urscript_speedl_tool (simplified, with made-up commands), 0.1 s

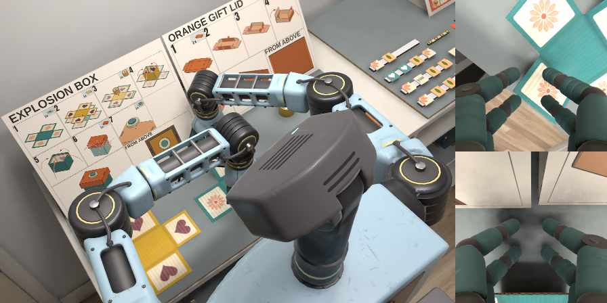R -124 1002 782, -3 100 5, 81 0 58, 23, tips 19 -20 131, 19 20 131, -19 19 131, -19 -20 132. L -36 931 572, 1 100 0, 16 0 99, 23, tips 18 20 131, 19 -20 131, -19 -20 131, -19 20 131. Base. Camera 1870, -6 80 60, 100 8 0

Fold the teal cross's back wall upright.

right: speedl(in_tool([0.000, 0.000, 0.000, 0.00, 0.00, 0.00]), a=5)
right: rq_move(202)
right: set_thumb([0.000, 0.000, 0.000])
right: set_index([0.000, 0.000, 0.000])
right: set_middle([0.000, 0.000, 0.000])
right: set_ring([0.000, 0.000, 0.000])
left: speedl(in_tool([0.133, 0.069, 0.008, 0.00, -0.06, -1.33]), a=5)
left: rq_move(202)
left: set_thumb([0.000, 0.000, 0.000])
left: set_index([0.000, 0.000, 0.000])
left: set_middle([0.000, 0.000, 0.000])
left: set_ring([0.000, 0.000, 0.000])
set_base([0.000, 0.000, 0.00])
